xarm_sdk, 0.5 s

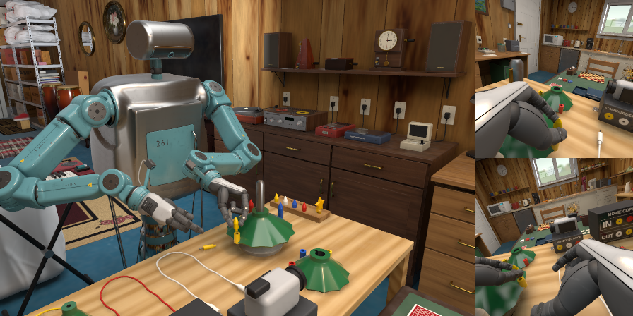R 477 -186 931, 31 76 -57, 93 -37 0, 44, tips 15 6 125, 15 87 126, 6 44 74. L 541 -100 923, 57 -50 -65, -70 -71 -8, 2, tips 15 -35 124, 16 -60 125, 7 -45 62. Base. Camera 1116 -676 1345, -67 68 -29, 72 70 -2
right.set_servo_cartesian([477.2, -186.1, 931.4, 179.9, -55.0, 68.1])
right.set_gripper_position(390)
right.move_thumb(15.4, 6.3, 124.8)
right.move_index(15.1, 87.0, 125.8)
right.move_middle(5.9, 43.7, 74.0)
left.set_servo_cartesian([540.8, -99.6, 922.9, -173.2, -48.8, -50.0])
left.set_gripper_position(19)
left.move_thumb(15.5, -35.2, 123.8)
left.move_index(15.9, -60.0, 124.6)
left.move_middle(6.7, -44.6, 62.4)
base.move(0.0, 0.0, 0.0)

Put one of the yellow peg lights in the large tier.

right.set_servo_cartesian([477.1, -186.1, 931.5, 179.8, -55.0, 68.2])
right.set_gripper_position(385)
right.move_thumb(15.4, 6.4, 124.8)
right.move_index(15.2, 87.2, 125.8)
right.move_middle(5.9, 43.6, 74.8)
left.set_servo_cartesian([541.2, -99.2, 913.3, -171.9, -48.7, -50.9])
left.set_gripper_position(4)
left.move_thumb(16.3, -46.3, 120.7)
left.move_index(17.5, -49.6, 121.3)
left.move_middle(6.7, -44.1, 63.1)
